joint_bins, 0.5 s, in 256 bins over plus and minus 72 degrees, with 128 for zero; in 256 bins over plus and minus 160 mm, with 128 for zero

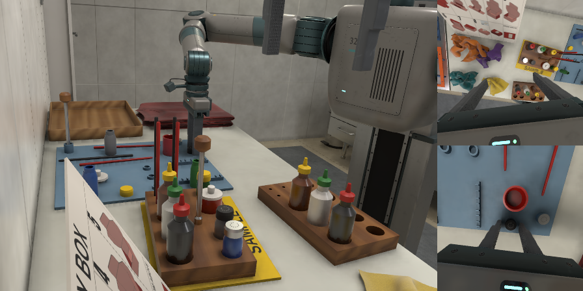R joints 94 77 -113 136 -103 77 -100, 389 -387 23, -1 0 -100, -35 -94 1, 50. L joints 119 30 -96 77 -67 104 -131, 651 202 389, 0 0 -100, 0 -100 0, 128. Torso joints 657. Base. Camera 1044 499 429, -61 -72 -34, -77 63 7

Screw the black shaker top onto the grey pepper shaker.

131 129 130 128 132 131 127 3 128 128 128 128 128 128 128 255 128 128 128 128
